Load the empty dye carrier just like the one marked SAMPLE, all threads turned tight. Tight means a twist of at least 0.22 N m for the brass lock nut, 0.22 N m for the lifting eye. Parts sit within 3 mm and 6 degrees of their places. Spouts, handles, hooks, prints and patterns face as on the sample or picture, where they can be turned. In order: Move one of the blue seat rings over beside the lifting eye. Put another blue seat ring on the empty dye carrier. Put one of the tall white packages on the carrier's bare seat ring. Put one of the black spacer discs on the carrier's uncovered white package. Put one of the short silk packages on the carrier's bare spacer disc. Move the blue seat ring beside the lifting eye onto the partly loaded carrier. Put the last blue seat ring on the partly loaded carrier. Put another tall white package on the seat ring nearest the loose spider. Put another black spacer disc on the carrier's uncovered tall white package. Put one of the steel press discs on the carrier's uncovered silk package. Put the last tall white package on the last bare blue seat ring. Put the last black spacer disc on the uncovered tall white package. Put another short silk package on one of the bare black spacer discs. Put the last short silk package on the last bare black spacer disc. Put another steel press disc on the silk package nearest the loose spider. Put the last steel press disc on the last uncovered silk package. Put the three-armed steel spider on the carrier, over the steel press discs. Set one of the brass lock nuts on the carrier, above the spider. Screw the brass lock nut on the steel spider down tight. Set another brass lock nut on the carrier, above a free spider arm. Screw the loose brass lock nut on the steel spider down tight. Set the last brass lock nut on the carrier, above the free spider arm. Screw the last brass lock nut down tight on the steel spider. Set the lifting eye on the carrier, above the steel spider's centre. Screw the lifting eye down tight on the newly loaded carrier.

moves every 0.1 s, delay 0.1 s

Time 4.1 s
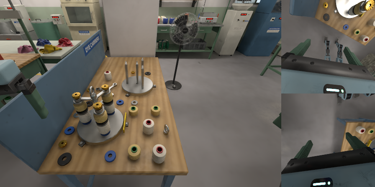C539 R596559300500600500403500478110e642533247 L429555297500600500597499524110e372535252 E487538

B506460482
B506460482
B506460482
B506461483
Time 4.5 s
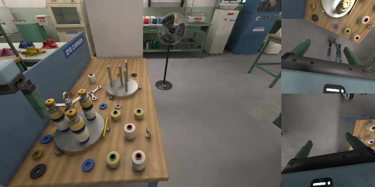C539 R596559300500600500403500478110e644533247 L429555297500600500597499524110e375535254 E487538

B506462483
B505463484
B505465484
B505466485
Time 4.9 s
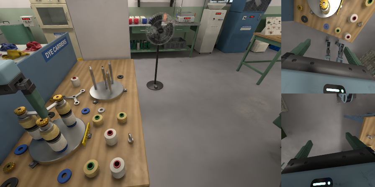C539 R596559300500600500403500478110e642533247 L429555297500600500597499524110e373535252 E487538

B505468486
B505470487
B505473488
B504475489
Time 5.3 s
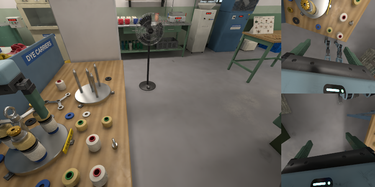C539 R596559300500600500403500478110e643533247 L429555297500600500597500524110e373535253 E487538

B503478490
B503481491
B503483492
B502486494
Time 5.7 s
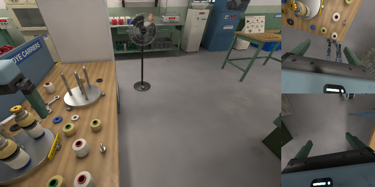C539 R596559300500600500403500478110e643533248 L429554297500600501597500524110e373535253 E487538

B501490495
B501493497
B501496498
hold
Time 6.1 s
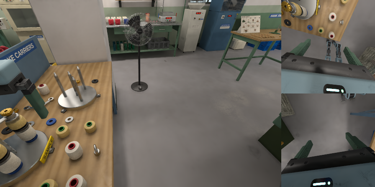C539 R596559300500600500403500478110e644533247 L429554297500600501597500524110e374535254 E487538

hold
hold
hold
hold
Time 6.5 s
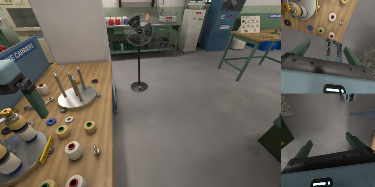C539 R596559300500600500402500478110e645533247 L429555297500600501597499524110e375535254 E487538

hold
L491500500e494496491
L480500500500499501500e490490483
L466500500500497501500e484487472
L456500500500494500460e483487467
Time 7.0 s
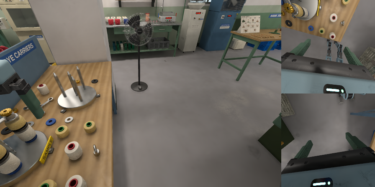C539 R596559300500600500403500478110e644533247 L425555297500600500597500524110e372533251 E487538

L450500500501489500500e483487464
Re500500500 L448499500501485501500e486486464
L447502500501482501500e489494470
L448501501501481501500
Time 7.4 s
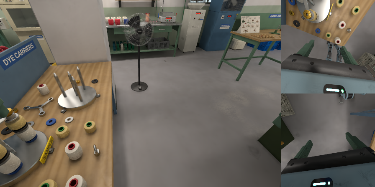C539 R596559300500600500403500478110e645533247 L404555297499600501592500539081e366527236 E487538

L448502501501482501500
L447503501501482501500
L447504500501482501500
L447505500501482501500
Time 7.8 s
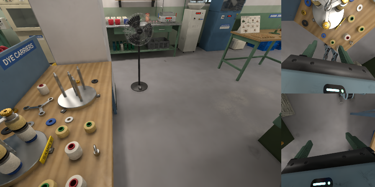C539 R596559300500600500403500478110e645533247 L382556297498600502578500562070e362530227 E487538

L448507500501482502500
L448509501501482502500e499503494
L448511501501482502500e499501496
L449514500501482502500
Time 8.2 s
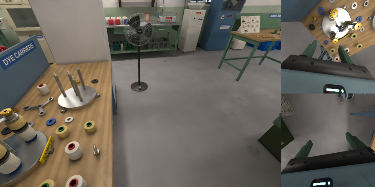C539 R596559300500600500403500478110e644533247 L356559297496600503556500583070e361532224 E487538

L452519501501482502500
L455525501501482502500
L461532501501482502500
L467540501500482502500
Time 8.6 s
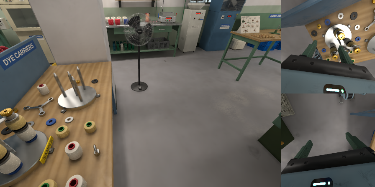C539 R596559300500600500403500478110e644533248 L338567297494600502535500594070e361534225 E487538

L478546501500483502500
L488549501501485501500
L496550500501490501500
L500547500
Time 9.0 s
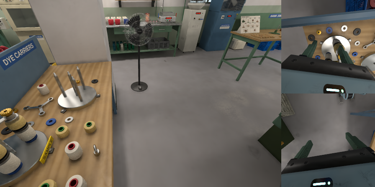C539 R596559300500600500403500478110e644533247 L327588297492600501508500600070e360542225 E487538

L502536500500499500500
L501523500
L500511500
hold
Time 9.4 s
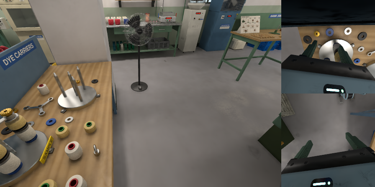C539 R596559300500600500403500478110e645533247 L327601297492600500506500600070e360546225 E487538

hold
hold
hold
L496507501500500500504
L492514501
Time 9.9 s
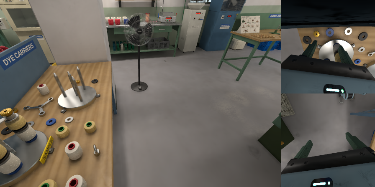C539 R596559300500600500403500478110e644533247 L327602297492600500506500600070e360546225 E487538

L491521501
L492524501500499500500
L495526500
L498526500
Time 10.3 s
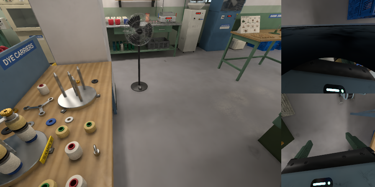C539 R596559300500600500403500478110e645533247 L324610298492600500506500600074e361549228 E487538

L499527500
L500527500
L500527500
L500526500
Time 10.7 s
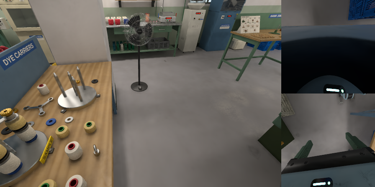C539 R596559300500600500403500478110e644533248 L323622298492600500505500600074e361553230 E487538

L500523500
L500518500
L500510500
L501504500
